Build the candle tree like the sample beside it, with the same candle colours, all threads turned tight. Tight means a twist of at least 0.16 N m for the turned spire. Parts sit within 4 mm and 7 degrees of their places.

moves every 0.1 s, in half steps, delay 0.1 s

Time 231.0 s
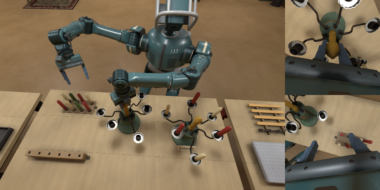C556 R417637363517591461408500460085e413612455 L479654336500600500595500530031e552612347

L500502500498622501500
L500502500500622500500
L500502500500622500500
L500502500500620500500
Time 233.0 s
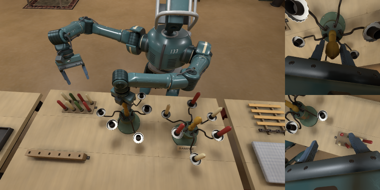C556 R417637363517591461408500460085e413612455 L479654336500600500590500457042e552612346

L500500500500380500500
L500500500501380502500
L500500500501378502500
L500498500500380500500
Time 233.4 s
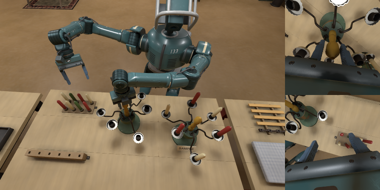C556 R417637363517591461408500460085e413612455 L478654336500600500590500544042e552611347

L500498500500380500500e500484506
L500500500500380500500
L500500500500378500500
L500500500500378500500
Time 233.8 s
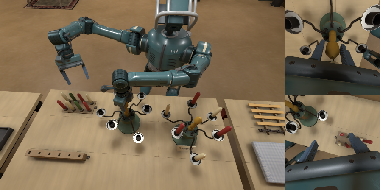C556 R417637363517591461408500460085e413612455 L479654336500600500523500597042e552609348

L500500500500380500500
L498500501501380502500
L498500501501380502500
L500500500500380500500
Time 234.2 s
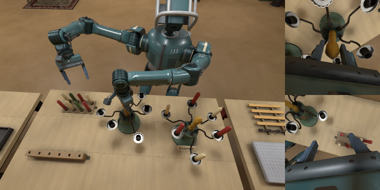C556 R417637363517591461408500460085e413612455 L478654336500600500430500571042e552606349

L502500499500380500500e499482507
L500498500500380500500
L500498500501380502500
L498500501501388502483
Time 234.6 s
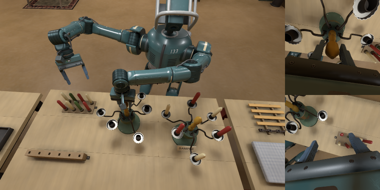C556 R417637363517591461408500460085e413612455 L479654336500600500401500490042e552603350

L500500500502430499500
L500500500502474499500
hold
L500500500500508500500
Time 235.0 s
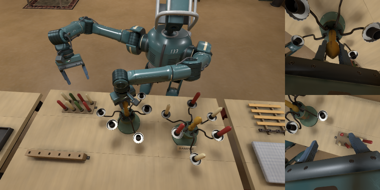C556 R417637363517591461408500460085e413612455 L479654336500600500414500450031e552602351

L500500500500550500493
L500500500500594500500
L500500500500616500500
L500500500500622500500
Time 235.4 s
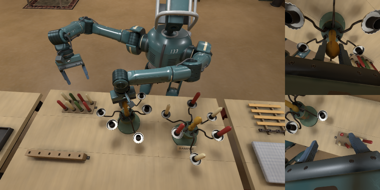C556 R417637363517591461408500460085e413612455 L479654336500600500402500482031e552603350

L499500498498622501500
L499502498498620501500
L500502500500620500500
L498502501500620500500
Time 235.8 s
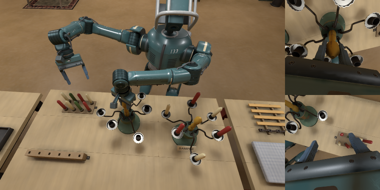C556 R417637363517591461408500460085e413612455 L479654336500600500433500574031e553607348

L498502501500620500500
L498502501500620500500
L498502501498620501500
L498502501498620501500
